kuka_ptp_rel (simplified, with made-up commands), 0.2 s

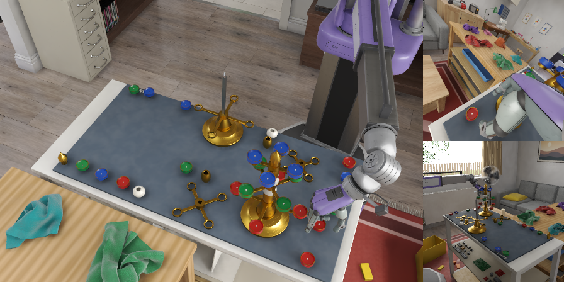R joints -22 87 268 -36 -73 87, 830 211 174, 15 9 -99, 56 -83 1, 36, tips 15 9 122, 15 85 123, 6 36 87, -9 31 79, -18 32 70. Torso joints 686. Base. Camera 1454 261 1163, -55 -35 -76, -54 84 0

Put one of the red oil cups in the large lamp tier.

PTP_REL {A1 0.32, A2 -3.76, A3 14.5, A4 -0.75, A5 3.23, A6 2.08}
GRIP(35.5)
